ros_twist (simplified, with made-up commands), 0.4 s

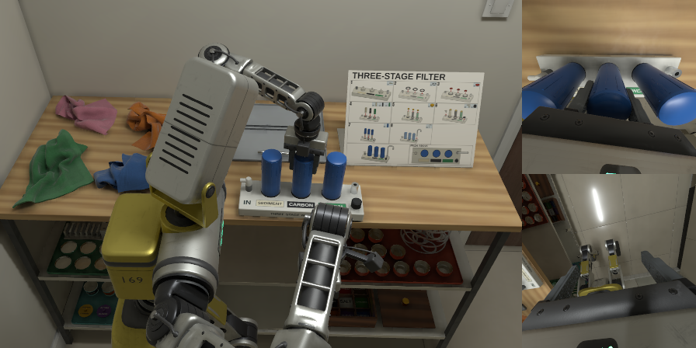R 309 -143 1112, 0 0 -100, 0 -100 0, 110. L 312 354 985, 0 0 -100, 97 -25 0, 55. Base. Camera 195 -675 1938, 0 72 -69, 100 1 1

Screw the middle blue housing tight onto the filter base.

right_twist: {linear: {x: 0.000, y: 0.000, z: 0.000}, angular: {x: 0.00, y: 0.00, z: 0.00}}
right_gripper: {position: 0.110}
left_twist: {linear: {x: -0.002, y: 0.001, z: 0.000}, angular: {x: -0.02, y: -0.01, z: -1.66}}
left_gripper: {position: 0.050}
cmd_vel: {linear: {x: 0.000, y: 0.000}, angular: {z: 0.000}}
